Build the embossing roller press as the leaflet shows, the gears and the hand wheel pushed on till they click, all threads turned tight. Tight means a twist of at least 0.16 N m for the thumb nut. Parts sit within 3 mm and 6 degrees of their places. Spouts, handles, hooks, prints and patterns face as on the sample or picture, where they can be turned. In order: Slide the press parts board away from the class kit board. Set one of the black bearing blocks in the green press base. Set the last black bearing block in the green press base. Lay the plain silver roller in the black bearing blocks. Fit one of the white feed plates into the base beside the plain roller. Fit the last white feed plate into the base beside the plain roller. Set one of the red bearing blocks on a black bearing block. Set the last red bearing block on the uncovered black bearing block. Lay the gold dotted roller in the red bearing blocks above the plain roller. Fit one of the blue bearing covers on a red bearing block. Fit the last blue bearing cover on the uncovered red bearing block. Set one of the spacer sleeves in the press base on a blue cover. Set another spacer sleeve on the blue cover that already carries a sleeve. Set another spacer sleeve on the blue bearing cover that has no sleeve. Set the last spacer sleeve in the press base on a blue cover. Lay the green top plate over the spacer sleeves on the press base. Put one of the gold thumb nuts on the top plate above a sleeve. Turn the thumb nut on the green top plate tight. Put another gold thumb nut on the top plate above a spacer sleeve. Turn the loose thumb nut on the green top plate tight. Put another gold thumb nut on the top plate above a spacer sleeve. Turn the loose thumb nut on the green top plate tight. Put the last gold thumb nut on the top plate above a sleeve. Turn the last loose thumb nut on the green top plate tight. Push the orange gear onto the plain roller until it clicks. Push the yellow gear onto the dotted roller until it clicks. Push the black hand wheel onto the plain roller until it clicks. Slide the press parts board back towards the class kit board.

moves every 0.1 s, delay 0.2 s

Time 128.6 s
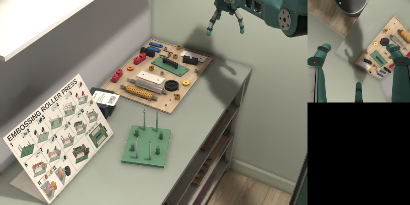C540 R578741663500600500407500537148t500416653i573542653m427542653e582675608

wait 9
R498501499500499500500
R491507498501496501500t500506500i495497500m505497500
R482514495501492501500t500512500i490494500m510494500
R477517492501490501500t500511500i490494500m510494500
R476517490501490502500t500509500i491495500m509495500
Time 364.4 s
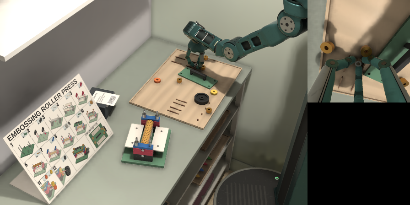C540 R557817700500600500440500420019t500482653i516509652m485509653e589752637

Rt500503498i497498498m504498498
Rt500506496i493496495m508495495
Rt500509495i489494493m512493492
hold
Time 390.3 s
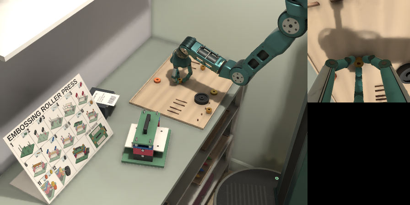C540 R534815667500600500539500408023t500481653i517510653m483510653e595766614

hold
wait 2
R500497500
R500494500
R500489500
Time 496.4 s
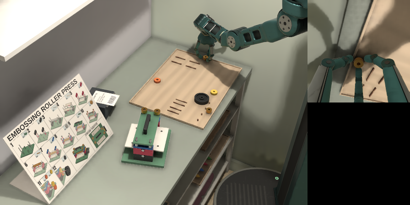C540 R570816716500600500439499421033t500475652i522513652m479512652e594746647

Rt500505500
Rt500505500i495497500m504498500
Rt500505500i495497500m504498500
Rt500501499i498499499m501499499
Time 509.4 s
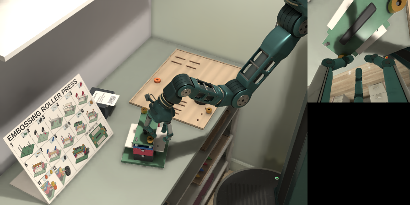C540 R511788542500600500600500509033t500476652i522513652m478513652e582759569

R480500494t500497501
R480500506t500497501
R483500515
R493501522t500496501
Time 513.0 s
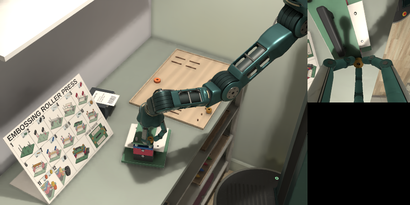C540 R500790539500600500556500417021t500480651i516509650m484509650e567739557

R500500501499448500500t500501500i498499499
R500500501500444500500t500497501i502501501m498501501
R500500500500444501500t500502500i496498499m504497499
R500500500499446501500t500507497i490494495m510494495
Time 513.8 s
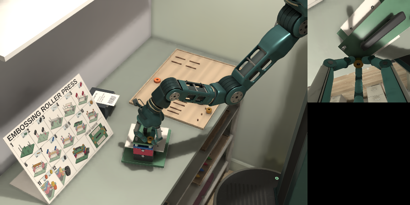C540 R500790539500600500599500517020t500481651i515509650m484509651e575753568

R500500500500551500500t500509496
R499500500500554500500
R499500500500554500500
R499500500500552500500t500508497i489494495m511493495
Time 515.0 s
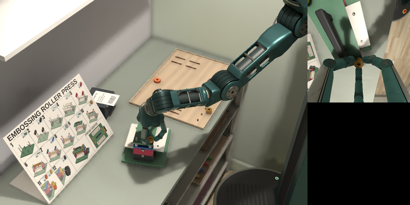C540 R500789539500600500554500416024t500480651i517510651m482510651e567738557

R501500501500445500500
R500499501500444500500
R500500500500444500500i498499499
R499500500500449501500t500498501i502501501m498501501
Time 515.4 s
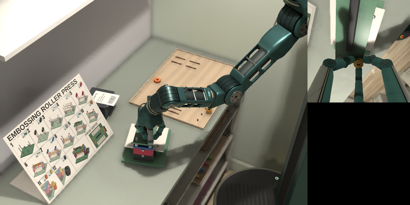C540 R500790539501600500588499452024t500479651i517510651m482510651e572747561

R499500500500467501500t500505498i493496497m507496497
Rt500514494i483490491m517490491
Rt500519491i476486485m524486485
Rt500511495i483490491m516491491
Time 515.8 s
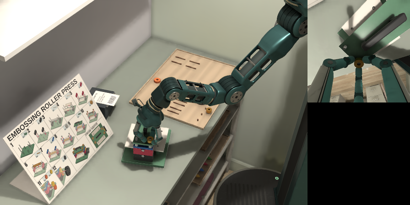C540 R500789539500600500598500519022t500481651i516509651m483510651e575753568

R500500500500500500500t500509496i485491492m515492492
hold
Ri484491491
hold
R500500500500501500500
R500500500500508500500
R500500500500516500500
R500500500500520500500
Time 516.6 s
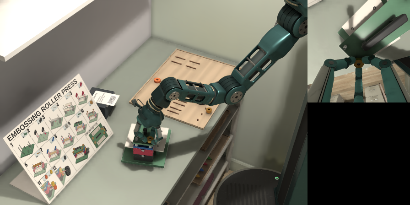C540 R500790539500600500598500519020t500482651i516509651m484509651e575753568

R500500500500521500500t500512494i482490489m517490490
R500500500500521500500t500514493i480488487m520489488
R500500500500520500500t500516491i477487485m522488486
R500500500500516500500
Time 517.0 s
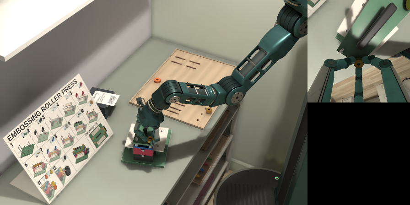C540 R500790539500600500600500494019t500482651i516509651m484509651e575752566

R500500500500511500500m522488486
R500500500500508500500t500515492m522488486
R500500500500507500500
R500500500500507500500
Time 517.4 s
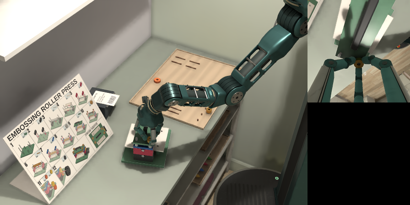C540 R500790539500600500596500471019t500482650i515509651m484509651e574750563

R500500500500507500500
R500500500500507500500
R500500500500507500500
R500500500500508500500
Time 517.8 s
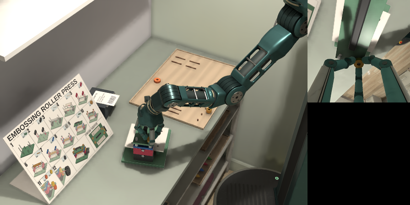C540 R500790539500600500592500462019t500482650i515509651m484509650e573749563

R500500500500508500500
R500500500500507500500
R500500500500508500500
R500500500500500500500
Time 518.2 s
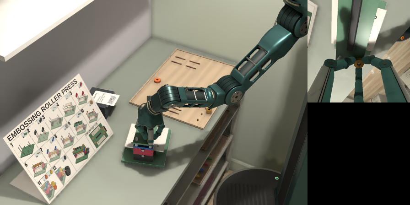C540 R500790539500600500588500453019t500482650i515509651m484509651e572748562

hold
hold
hold
hold
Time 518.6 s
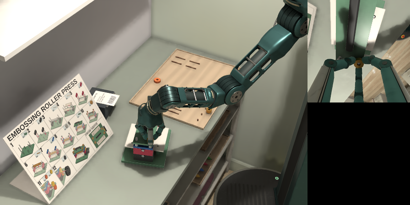C540 R500790539500600500587500451019t500482650i515509651m484509650e572748561

Rt500514493i479489487m520489488
Rt500506497i490495495m510495495
Rt500499500i500500501m500500501
Rt500499500i501500500m499500500
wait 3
R500498500t500500499i500500499m500500499
R500497500t500497500i502501500m497502500
R500497500t500496500i503502500
Rt500497500
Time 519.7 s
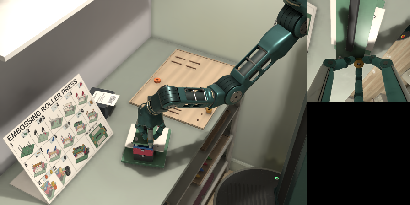C540 R500789539500600500587500451024t500480651i517510651m482510651e572747561

Rt500498501i503502501m498501501
Rt500498501i503502501m498501501
R500500500500497500500t500497501m497501501
R500502500500480500500t500497501i502501501
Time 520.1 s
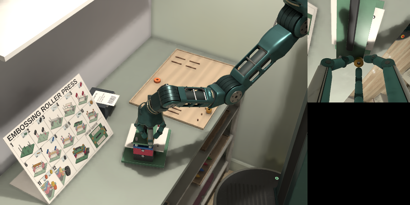C540 R500789539500600500587500451031t500476651i521512651m479512651e572747561

R501503500500462499500
R500502501500453500500
R499500501500454501500t500502500i498499500m501499500
R500500501500471501500t500507500i493496500m506496500
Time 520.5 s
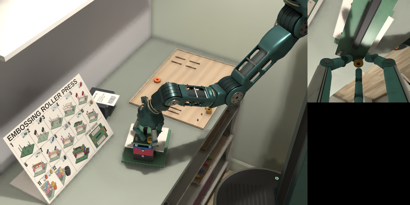C540 R500789539501600500599499485036t500473652i523513652m477513652e574750564

R500500500500489500500i495497500m504497500
Rt500505498i492496497m507496497
Rt500501500i498499500m501500500
Rt500503501i501500500m503499501
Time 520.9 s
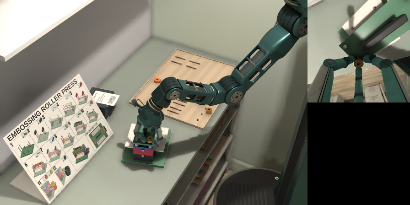C540 R500789539500600500598500520025t500479652i518510653m481511652e575753568

Rt500502499i495497498m503498499
Rt500510495i485491492m514492493
Rt500513493i482489490m517490490
Rt500512494m515491491
Ri484491491
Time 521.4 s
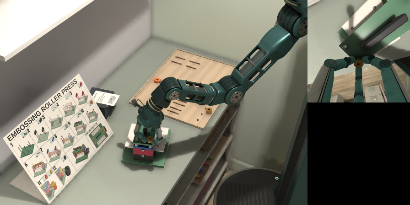C540 R500790539500600500598500520020t500481651i516509651m484509651e575753568

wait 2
R500499500500508500500
R500499500500516500500
R500499500500520500500
R500499500500521500500t500513493i482489489m517490489
R500499500500521500500t500515492i479488487m519488487
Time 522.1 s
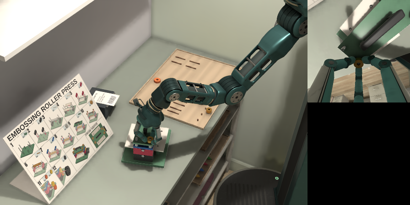C540 R500790539500600500599500512019t500482651i515509651m485509651e575752567

R500499500500520501500t500517491i477487485m521487486
R500499500500516501500m521487486
R500499500500511500500m521487486
R500499500500508500500m521487486
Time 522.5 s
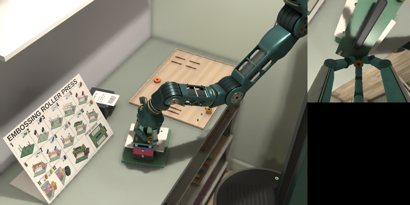C540 R500790539500600500598500480019t500482651i515509651m485509651e574751564

R500499500500507500500
R500499500500507500500
R500499500500509500500
R500499500500513500500
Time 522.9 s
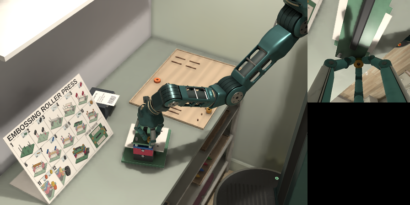C540 R500790539500600500595500467019t500482651i515509651m485509651e574750563

R500499500500517500500
R500499500500515500500
R500499500500511500500m521486486
R500499500500509500500m521486486
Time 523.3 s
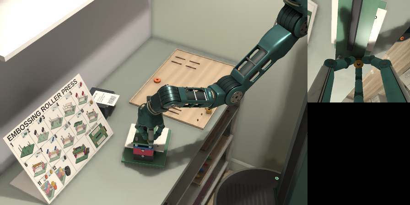C540 R500790539500600500588500452019t500482651i515509651m485509651e572748561

R500499500500508500500m521486486
R500499501500508500500m521486486
R500499501500508500500i478486485m521486486
R500499500500508500500i478486485m521486486
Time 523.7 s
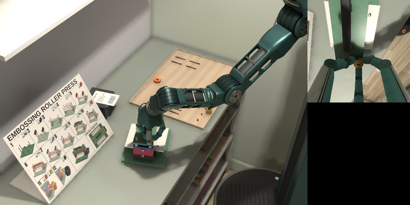C540 R500790539500600500581500441019t500482651i515509651m485509651e571746560

R500499500500508500500i478486485m521486486
R500500501500499500500i478486485m520486486
Ri478486485m520486486
Ri478486485m520486486
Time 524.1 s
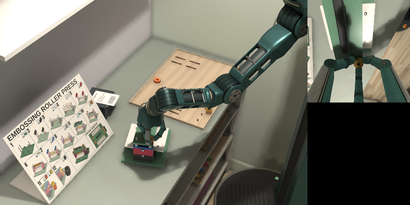C540 R500790539500600500574500433019t500482651i515509651m485509651e570744559

Ri478486485m521486486
Ri478486485m520486486
Rt500514493i482489489m517488489
Rt500505498i493495497m507495497
Rt500499500i501500500m499500500
Rt500499500
R500500500t500499500i501501500m499500500
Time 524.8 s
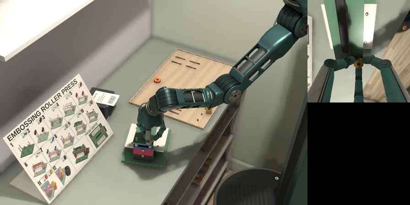C540 R500790539500600500577500436019t500482651i515509651m485509651e571745560

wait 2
Ri500500499m501500499
Rt500500499
Ri499500499
hold
Rt500498500i502501500m499501499
R500498500t500497500i503502500m497502499
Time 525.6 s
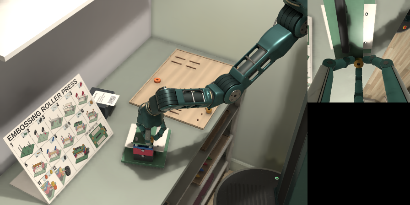C540 R500790539500600500576500436024t500479651i518510651m482510651e571745559

R500496500m497502500
Rt500498501i503502501m497502501
Rt500498501i503502501m497502502
Rt500497501
Ri502501501m498501501
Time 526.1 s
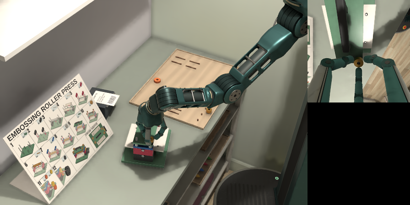C540 R500789539500600500576500436030t500477651i520512651m480512650e570744559

R500500500500498500500t500498501
R500501500500485500500
R500503501500470500500
R501502501500461500500
R500500501500459500500
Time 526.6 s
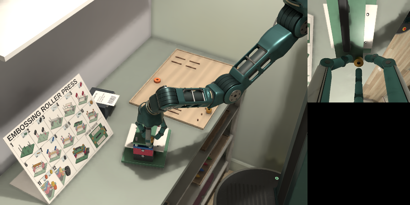C540 R500789539500600500578500438037t500473652i523513652m477513652e571746560

R500500500500459500500
R500500500500461500500t500502500i498499500m501499500
R500500500500474500500t500508500i493496500m506497500
R499500501499489501500t500507500i495497500m505497500
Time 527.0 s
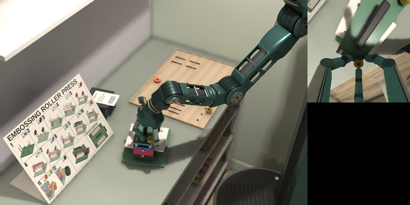C540 R500789539500600500600500496037t500473652i523513653m477513652e575752566

Rt500505498i492496497m507496497
R501500501500500500500t500501500i498499500m501500500
Rt500503500i498499500
R500499500t500508497i490494495m509495496
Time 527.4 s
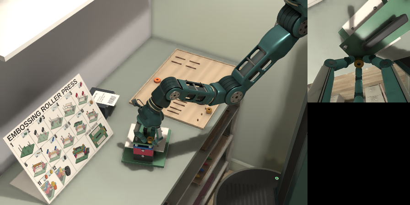C540 R500789539499600500598501519024t500480652i518510652m482510652e575753568

Rt500516492i481489488m519489489
Rt500514493i482490490m518490491
Rm516491491
Rt500515493i481489489m519489490
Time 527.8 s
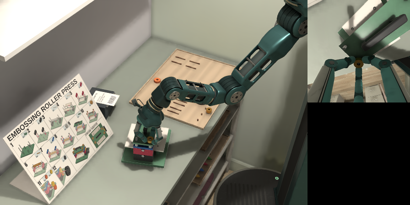C540 R500790539500600500598500519021t500482652i516509651m483510651e575753568

Rt500517491i479488486m521488487
Rt500519489i477486484m523486485
Rt500519490
hold
hold
R501498499
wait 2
R501498500500508500500
R501498500500517500500
R501498500500520500500
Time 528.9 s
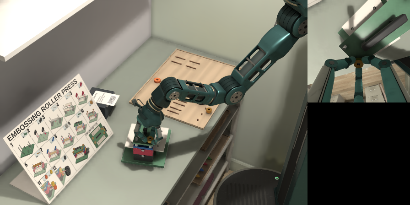C540 R500790539500600500598500519019t500482651i515509651m484509651e575753568

R501498500500521500500
R501498500500521500500
R501499500500520500500
R501499500500515500500
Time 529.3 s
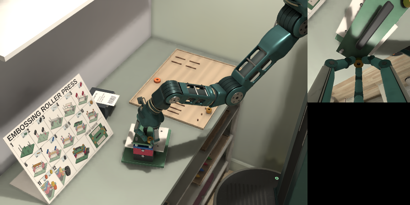C540 R500789539500600500600500493019t500482651i515509651m485509651e575752566

R501499500500500500500
hold
hold
Ri478486485m522487486
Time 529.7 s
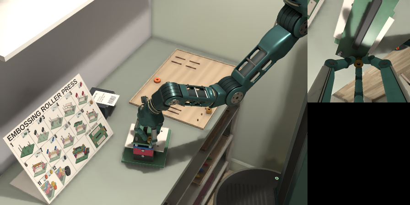C540 R500789539500600500598500479019t500482651i515509651m484509651e574751564

hold
Ri479486486m520487487
Rt500509496i489493495m510494495
Rt500499500i499500500m501500500
Ri501500500m499500500
R500500500t500499500i501501500m499501500
Rt500499499i501501499m499501499
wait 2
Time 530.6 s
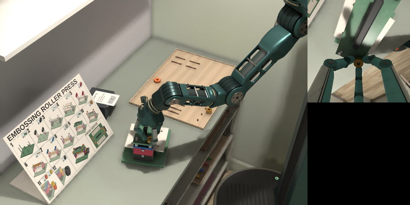C540 R500789539500600500598500479024t500479652i517510652m483510652e574751564

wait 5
R500501500
hold
hold
R500497501t500499500i501501500m499501500
R500485502
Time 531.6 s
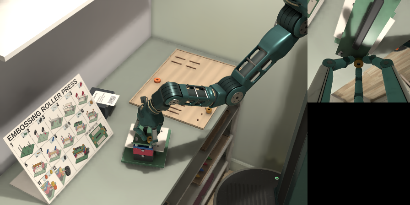C540 R500790539500600500598500479025t500479651i518510651m482510651e574751564

R499473506500502500500
R495473524500506500500t500499501i502501501m499501501
R493481545501511500500t500498501i502501501m498501501
R494490560501515500500t500498501i502501501
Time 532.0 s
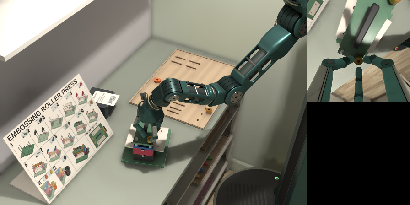C540 R500784540500600500598500478027t500478651i519511651m481511651e573750564

R496496564501517500500i502501501m498501501
R499498564501517500500
R503499563501517500500t500499500
R507500563501517500500
